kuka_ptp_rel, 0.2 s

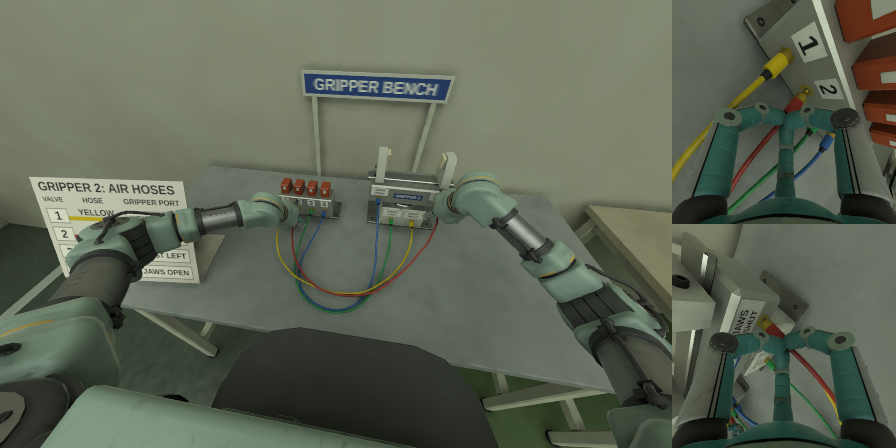R joints 55 35 -51 98 66 -100 -103, 652 -223 130, 61 0 -79, -79 0 -61, 1, tips 0 -7 130, 9 3 135, -9 3 135. L joints 64 44 -84 95 51 -64 -100, 646 241 45, 66 -5 -75, 74 -6 67, 1, tips 0 8 131, 8 -2 135, -9 -2 135. Torso joints 397. Base. Camera 104 12 612, 68 10 -73, 15 -99 0

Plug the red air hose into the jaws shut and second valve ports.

R: PTP_REL {A1 0.02, A2 -0.05, A3 -0.01, A4 -0.14, A5 -0.03, A6 0.08, A7 -0.09}
R: GRIP(0.0)
L: PTP_REL {A1 0.25, A2 -0.45, A3 -0.02, A4 -1.10, A5 0.35, A6 0.53, A7 -0.77}
L: GRIP(0.0)
L: SET_thumb({thumb_x 0.0, thumb_y -1.6, thumb_z -0.9})
L: SET_index({index_x -1.1, index_y 0.1, index_z -0.9})
L: SET_middle({middle_x 1.9, middle_y 1.1, middle_z -1.0})
